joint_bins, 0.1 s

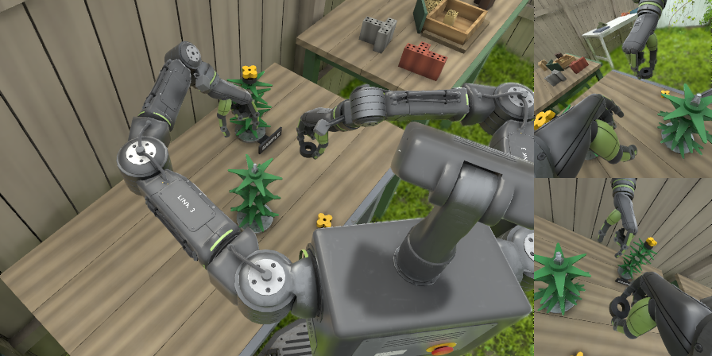R joints 99 21 -88 110 70 -69 68, 436 62 972, -7 11 -99, 87 49 -1, 22, tips 15 21 124, 15 72 126, 6 44 67, -10 42 60, -22 41 54. L joints 95 41 -90 59 133 -89 -51, 521 221 967, -34 -8 -94, -23 97 0, 38, tips 15 -10 124, 15 -84 126, 6 -43 74, -10 -40 66, -21 -39 59. Torso joints 346. Base. Camera -206 264 1730, 59 -9 -80, -12 -99 2

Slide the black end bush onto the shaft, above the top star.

131 117 133 114 136 127 117 18 128 128 128 128 129 128 128 128 128 128 128 128 128 128 128 128 128 128 128 128 128 128 101 128 128 128 128 128 128 128 128 128 128 128 128 128 128 128 128 128 128 128
